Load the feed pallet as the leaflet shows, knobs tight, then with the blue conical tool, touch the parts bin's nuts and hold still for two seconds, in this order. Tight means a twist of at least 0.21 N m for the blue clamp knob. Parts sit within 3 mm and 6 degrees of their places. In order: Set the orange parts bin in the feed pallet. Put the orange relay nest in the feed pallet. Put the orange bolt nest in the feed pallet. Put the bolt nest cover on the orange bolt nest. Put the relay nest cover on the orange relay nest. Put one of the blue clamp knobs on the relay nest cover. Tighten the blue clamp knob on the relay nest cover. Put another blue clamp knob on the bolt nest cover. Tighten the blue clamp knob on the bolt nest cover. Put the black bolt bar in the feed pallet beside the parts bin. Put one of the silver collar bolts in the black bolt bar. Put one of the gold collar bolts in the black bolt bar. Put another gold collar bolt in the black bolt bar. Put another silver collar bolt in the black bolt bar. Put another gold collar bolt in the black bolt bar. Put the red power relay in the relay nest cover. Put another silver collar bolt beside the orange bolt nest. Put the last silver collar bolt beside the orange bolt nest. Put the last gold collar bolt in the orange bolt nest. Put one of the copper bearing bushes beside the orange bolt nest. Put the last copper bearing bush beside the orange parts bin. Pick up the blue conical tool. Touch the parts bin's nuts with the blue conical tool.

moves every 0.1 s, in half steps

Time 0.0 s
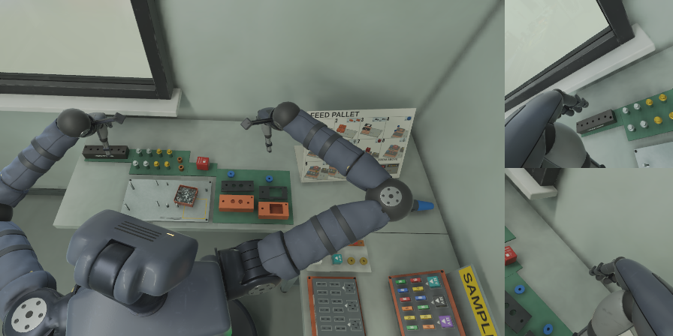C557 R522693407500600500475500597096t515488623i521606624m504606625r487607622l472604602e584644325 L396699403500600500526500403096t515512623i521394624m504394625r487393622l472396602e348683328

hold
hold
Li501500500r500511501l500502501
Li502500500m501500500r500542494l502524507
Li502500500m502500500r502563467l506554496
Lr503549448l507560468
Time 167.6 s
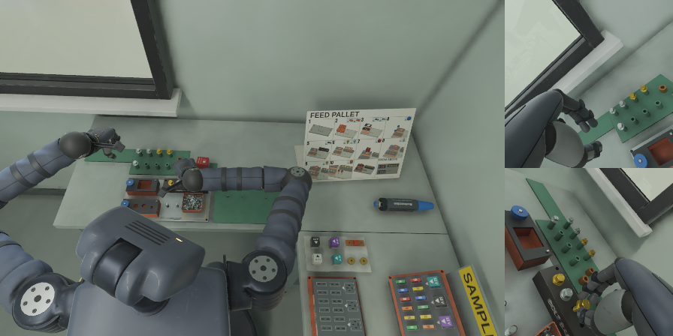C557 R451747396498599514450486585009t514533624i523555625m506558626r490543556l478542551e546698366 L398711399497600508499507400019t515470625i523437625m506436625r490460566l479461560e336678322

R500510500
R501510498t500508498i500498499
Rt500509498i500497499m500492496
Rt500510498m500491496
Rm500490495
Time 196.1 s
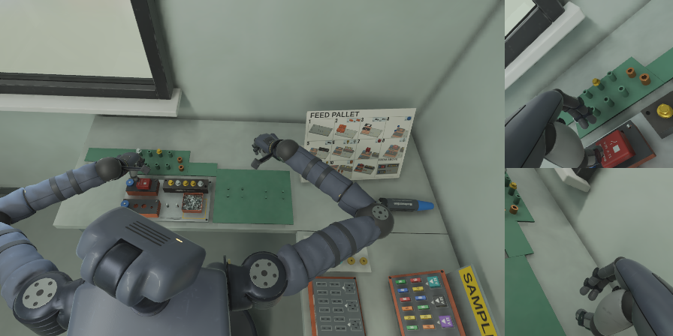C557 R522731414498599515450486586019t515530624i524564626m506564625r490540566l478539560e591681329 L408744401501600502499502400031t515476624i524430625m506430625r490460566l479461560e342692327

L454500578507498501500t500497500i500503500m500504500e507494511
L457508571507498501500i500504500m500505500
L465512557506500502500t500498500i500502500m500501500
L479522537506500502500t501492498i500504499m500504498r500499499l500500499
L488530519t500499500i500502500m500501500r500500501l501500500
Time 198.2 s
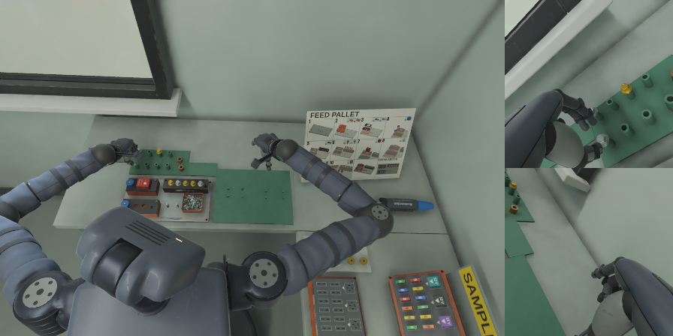C557 R522731414499599515450486586071t515488623i515604624m506544575r490540566l478539560e591681329 L397750420500600508500508400024t515473625i524434625m506434625r490460566l479461560e345694330

hold
R475500503484512518500t500513501i500493501 L500510500
R449502506467524535500t500518501i500488501 L500520500501500498500
R441504507461528540500t500516501i500489500 L500524503
R444502507458528541500t500514500i500493499e476500537 L499522502t500494500i500503501m500503501
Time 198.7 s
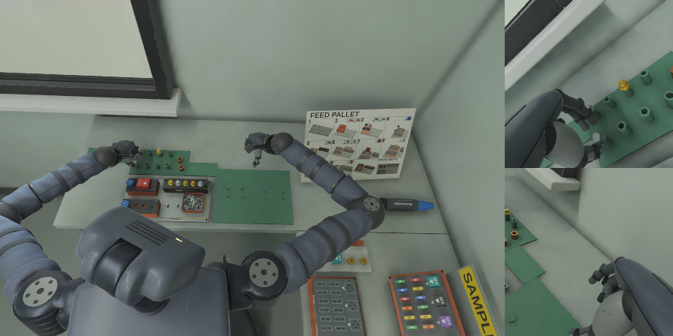C557 R511732415474596493468498595046t515506624i515591626m506544575r490540566l478539560e587682335 L398754420501600508500508400024t515472625i524434625m506434625r490460566l479461560e345696330

R444502507459528542500t500513500i500491499 L501518498t500493500m500504501
R442502505461528543500t500512500i500488500 L501512498t500494500i500505500m500505500
R442506503459528542500t500510500i500488500 L500506500t500495500i500507500m500506500
R443508504461528540500t500509500i500488500 Lt500500499i500506500m500506500
R443508504461528540500t500508500i500488500 Lt500501500i500506500m500506500
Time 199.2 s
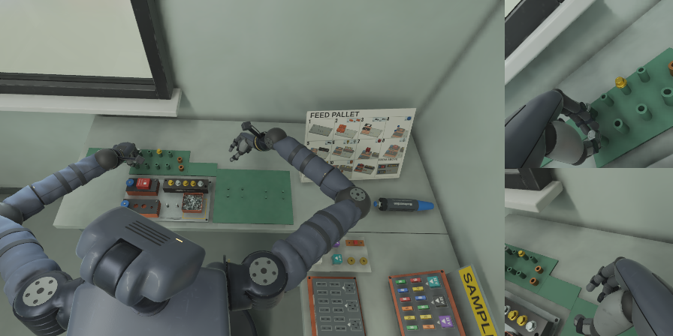C557 R493732415435571473489527596020t515523624i515573625m506543574r490540566l478539560e581686343 L398756420501600509500509400010t515467625i524442626m506441626r490460566l479461560e345697330

R442508503459530542500t500498500i500497500 Li500507499m500500499
R442508500459530542500t501503499i501494499m500500499r500500499l501500499 Li500507499
R442508500461528540500t501502500i500496500m500501500r500500501l501500500 Lt500495499i499502499m500504499
R442508500461528540500t500503500m500500501r500500501e482524514 Lt501491497i499503498m500507498r500500498l500500498
R440510499461528540500t500503500i499498500m500500501 L498500499r500500497l501500497
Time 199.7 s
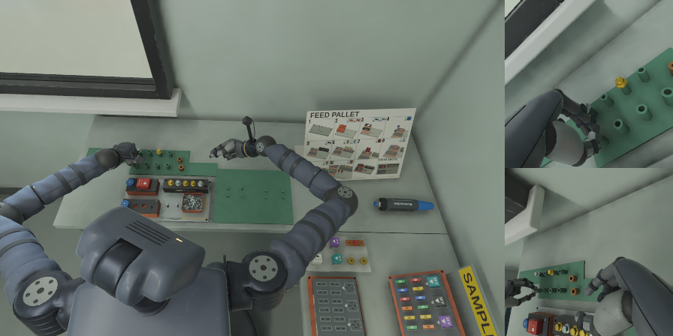C557 R476732416407528476497560580014t515526624i515566626m506544575r490540566l479539560e576693348 L398756420501600508500508400008t515467624i524446625m507442626r490460565l478461558e345697330

R440510496461528540500t500501500i500498499 L498482499t501490497i499504498m500507497r500500497
R441508491463526540500t501506499i501493498m500500498r500500498l500500499 L500460500t501490497i499505499m499508497r500500497l501499497
R449504490476518527500t500499500i500499500m500500499r500500499l499500500 L507442498496494489500t500492498i499504499r500500497
R458500492490508510500t500503500i500497500m500500499r500500499l500500499 L515440497490488474500m499507497r500500497l500500498e496474502
R475498496t499499501i499503501m500500501r500500501l500500501 L525452497484484462500i499503499r500500497l500500498e499480504
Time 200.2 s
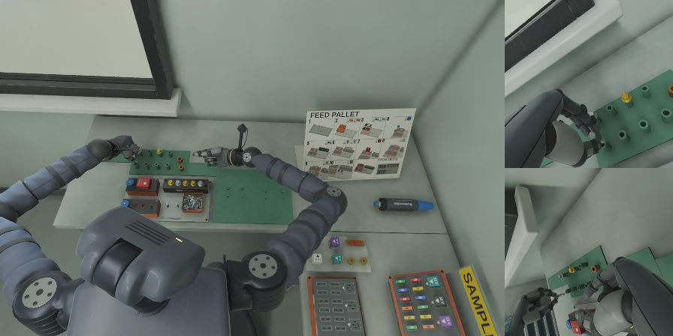C557 R462732415401500488492575566008t515530624i516562625m506543573r490540565l478539559e570699351 L400744419513599504507503400007t515467624i524447625m506443626r490460560l479460554e344693330

R493500499500500500500t500503500i500499500l501500500 L532470495480480454500i499502499l500500498
Rt500499500i500502500 L539482493480478448500
Rt500499500i500501500 L542486492478476447500r500499498l500499499
L543488491478476447500
L543490491480478448500
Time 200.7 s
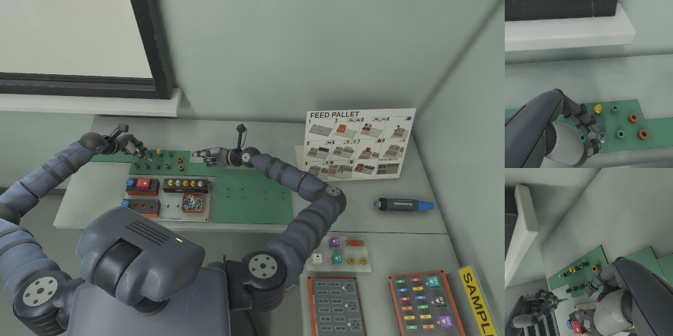C557 R462733415401500488492575566010t515529624i516564625m506543574r490540566l479539559e570699351 L413739416559580493523475406007t515466624i524447625m506443626r491459557l478459552e344695330

L544492489480478448500r499499499l500499499
L546492490480478448500
L546492490478478450500e502524491
L547492489478476450500e500524490
L548494487480476448500e501532486
